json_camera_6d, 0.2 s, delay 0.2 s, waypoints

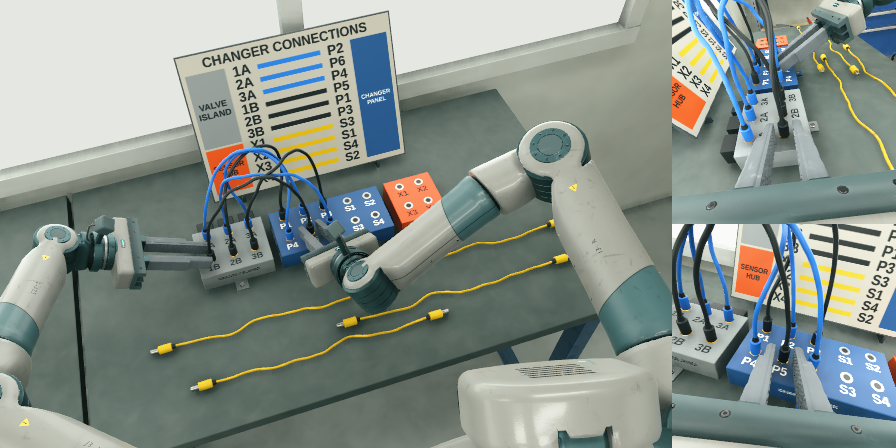R -46 12 1238, -39 -33 86, 89 -39 25, 24. L -250 59 1212, 86 6 50, 30 74 -60, 25. Base. Camera 1053, -4 -60 -80
{"right": {"position": [-0.046, 0.012, 1.238], "rotation": [-0.251, -0.861, -0.442, 0.886, -0.388, 0.253], "gripper": 0.024}, "left": {"position": [-0.250, 0.059, 1.212], "rotation": [0.408, -0.666, -0.624, 0.301, 0.744, -0.597], "gripper": 0.025}, "base": [0.000, 0.000, 0.000]}

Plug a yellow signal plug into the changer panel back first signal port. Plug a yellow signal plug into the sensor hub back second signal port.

{"right": {"position": [0.011, 0.026, 1.192], "rotation": [-0.381, -0.844, -0.378, 0.842, -0.485, 0.235], "gripper": 0.024}, "left": {"position": [-0.278, 0.069, 1.171], "rotation": [0.506, -0.652, -0.564, 0.320, 0.750, -0.579], "gripper": 0.025}, "base": [0.000, 0.000, 0.000]}
